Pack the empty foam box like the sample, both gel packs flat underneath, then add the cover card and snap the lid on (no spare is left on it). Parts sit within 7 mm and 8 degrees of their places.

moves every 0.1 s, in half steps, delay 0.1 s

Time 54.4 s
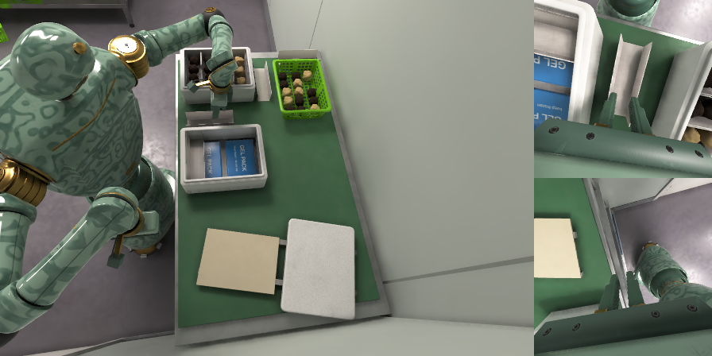C565 R435693296500600500401500486014e385654246 L469709410483598498488500599023e465675480

hold
L497510501500500500496
L495530502500498500500
L495548502
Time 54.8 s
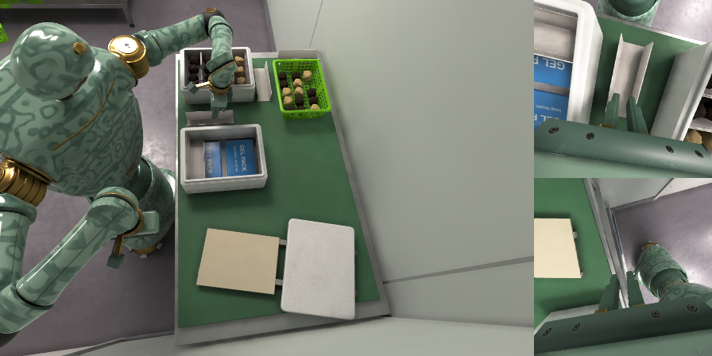C565 R435693296500600500401500486014e385654246 L469711410483598498488500599014e465675480

L497556503
L499554502
L500542500
L498526499
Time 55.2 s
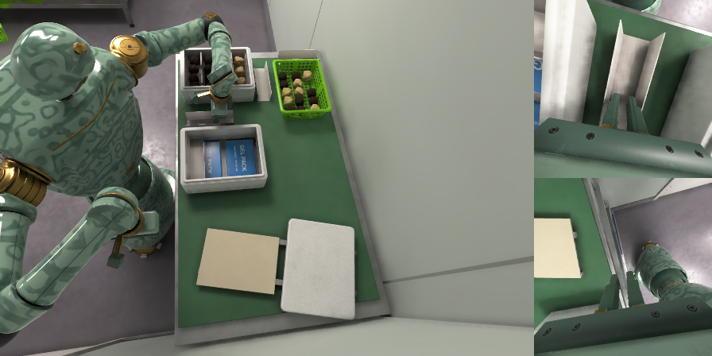C565 R436693296500600500401500486014e385654246 L469723410482598498487500599014e463680481

hold
hold
hold
L500500500500500500512
hold
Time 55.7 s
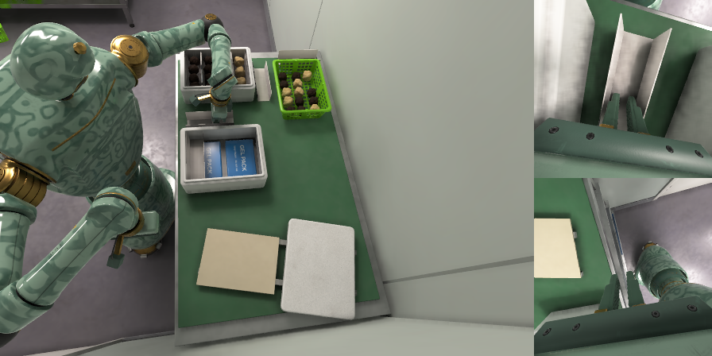C565 R435693296500600500401500486014e385654246 L469725410483598497487500599014e463682482

hold
hold
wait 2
L499482502500498500500
L500450500500494500500
